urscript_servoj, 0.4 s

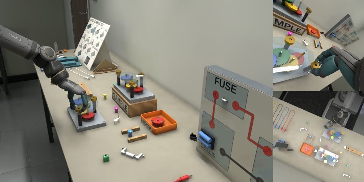R joints -31 4 -26 122 -45 38 83, 469 -30 888, 1 0 -100, 71 -70 1, 20, tips 13 21 104, 17 56 105, 3 53 105. Torso joints 443. Base. Camera 315 -887 1321, 38 84 -40, 91 -41 -1
servoj([-0.5497, 0.0654, -0.4527, 2.1247, -0.7900, 0.6672, 1.4454])
rq_move(191)
set_thumb([0.013, 0.021, 0.104])
set_index([0.017, 0.056, 0.105])
set_middle([0.003, 0.053, 0.105])
set_torso([0.443])
set_base([0.000, 0.000, 0.0000])

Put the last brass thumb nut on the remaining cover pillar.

servoj([-0.5494, 0.0678, -0.4527, 2.1238, -0.7894, 0.6654, 1.4458])
rq_move(156)
set_thumb([0.013, 0.017, 0.104])
set_index([0.017, 0.061, 0.105])
set_middle([0.003, 0.060, 0.105])
